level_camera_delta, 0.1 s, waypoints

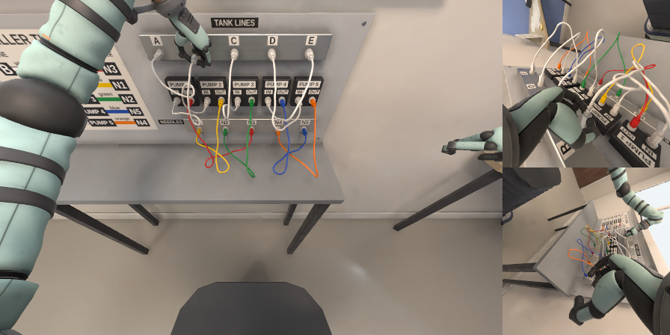R 404 232 223, 12 88 46, -97 -1 26, 26, tips 13 13 91, 13 66 91, 5 37 62. L -146 159 484, -34 82 47, -93 -38 0, 3, tips 17 -28 90, 17 -48 92, 5 -38 53. Base. Head 0 43. Camera 1364, 0 77 64, 100 0 0

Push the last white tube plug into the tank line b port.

R500499500500500500500t500499501m500500500 L499499500500500500497t500488495i501513492m500500501 B500500500 E500499
